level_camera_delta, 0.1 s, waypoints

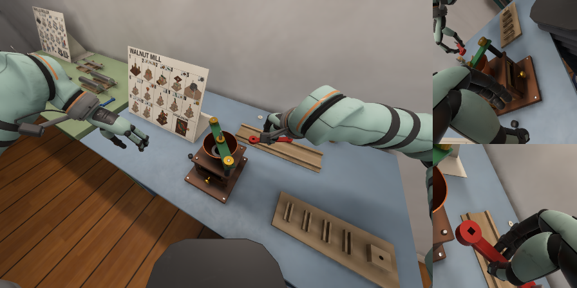R 153 330 266, 1 100 0, 0 0 100, 11, tips 12 28 104, 19 51 105, 3 53 105. L -225 312 226, 0 100 0, -100 0 9, 37, tips 13 -14 104, 18 -64 105, 4 -64 105. Base. Head 0 43. Camera 514, 0 80 60, 100 0 0

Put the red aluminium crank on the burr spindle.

R470482494500514501489t503516494i499489496m501495497 L500500500500500499501t500501500i500500500m500500500 B500500500 E499499
